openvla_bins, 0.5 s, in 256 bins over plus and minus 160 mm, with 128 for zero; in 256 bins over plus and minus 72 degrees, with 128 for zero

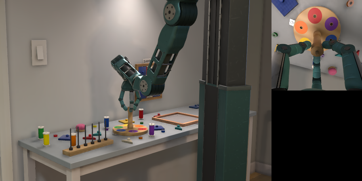R -28 91 1847, -1 99 15, -79 8 -60, 30, tips 0 -24 151, 20 12 152, -19 11 152. Base. Camera 481, 1 -99 -15

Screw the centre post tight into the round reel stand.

128 128 128 129 39 115 54 128 132 128 125 126 128 132 126 128 128 128 128
